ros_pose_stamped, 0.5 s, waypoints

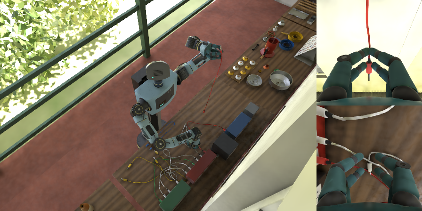R 438 -18 848, 2 -5 -100, -96 -29 0, 23, tips 19 -19 131, 19 20 131, -19 19 131, -19 -19 131. L 330 269 1590, 99 0 16, 0 100 0, 0, tips 19 5 130, 19 -4 131, -19 -12 131, -19 12 131. Base. Camera 780 -662 2594, -40 35 -85, 71 70 -5
right_pose: {position: {x: 0.4384, y: -0.0177, z: 0.8485}, orientation: {x: 0.804, y: -0.594, z: 0.022, w: 0.016}}
right_gripper: {position: 0.0228}
right_thumb: {thumb_x: 0.0190, thumb_y: -0.0194, thumb_z: 0.1314}
right_index: {index_x: 0.0186, index_y: 0.0196, index_z: 0.1310}
right_middle: {middle_x: -0.0186, middle_y: 0.0193, middle_z: 0.1308}
right_ring: {ring_x: -0.0186, ring_y: -0.0193, ring_z: 0.1309}
left_pose: {position: {x: 0.3295, y: 0.2687, z: 1.5904}, orientation: {x: -0.002, y: 0.649, z: -0.001, w: 0.760}}
left_gripper: {position: 0.0000}
left_thumb: {thumb_x: 0.0189, thumb_y: 0.0052, thumb_z: 0.1296}
left_index: {index_x: 0.0186, index_y: -0.0045, index_z: 0.1306}
left_middle: {middle_x: -0.0186, middle_y: -0.0122, middle_z: 0.1308}
left_ring: {ring_x: -0.0186, ring_y: 0.0118, ring_z: 0.1307}
base: {forward: 0.0000, left: 0.0000, turn_left: 0.000}

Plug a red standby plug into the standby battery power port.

right_pose: {position: {x: 0.4383, y: -0.0178, z: 0.8486}, orientation: {x: 0.804, y: -0.594, z: 0.022, w: 0.016}}
right_gripper: {position: 0.0232}
right_thumb: {thumb_x: 0.0189, thumb_y: -0.0195, thumb_z: 0.1314}
right_index: {index_x: 0.0186, index_y: 0.0199, index_z: 0.1311}
right_middle: {middle_x: -0.0186, middle_y: 0.0196, middle_z: 0.1309}
right_ring: {ring_x: -0.0186, ring_y: -0.0196, ring_z: 0.1310}
left_pose: {position: {x: 0.3294, y: 0.2687, z: 1.5904}, orientation: {x: -0.002, y: 0.649, z: -0.001, w: 0.761}}
left_thumb: {thumb_x: 0.0188, thumb_y: -0.0127, thumb_z: 0.1190}
left_index: {index_x: 0.0186, index_y: 0.0241, index_z: 0.1102}
left_middle: {middle_x: -0.0186, middle_y: 0.0190, middle_z: 0.1119}
left_ring: {ring_x: -0.0186, ring_y: -0.0198, ring_z: 0.1120}
base: {forward: 0.0002, left: 0.0000, turn_left: 0.000}
